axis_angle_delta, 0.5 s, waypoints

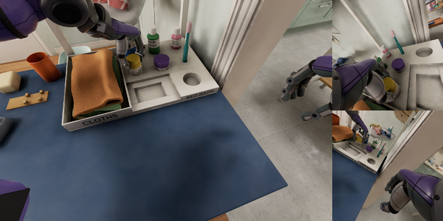R 405 -228 122, 0 0 -100, 94 35 0, 34, tips 15 22 124, 21 71 126, 4 71 125, -12 72 122. L 557 161 69, 1 -3 -100, -91 41 -2, 32, tips 15 -21 124, 24 -69 125, 6 -68 125, -10 -43 56. Base. Head 8 56. Camera 197 10 356, 55 8 -83, 14 -99 0

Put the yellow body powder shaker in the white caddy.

right position: 0.0 0.1 0.1; thumb: 0.0 -0.1 0.0; index: 0.0 0.1 0.0; middle: 0.0 0.0 0.0; ring: 0.0 0.0 0.0
left position: -0.1 0.1 0.0; gripper: 3.8; thumb: 0.0 0.3 0.0; index: 0.0 -0.3 0.0; middle: 0.0 -0.3 0.0; ring: 0.0 0.0 0.0
base: 0.0 0.0 0.0
head: 0.0 -0.1
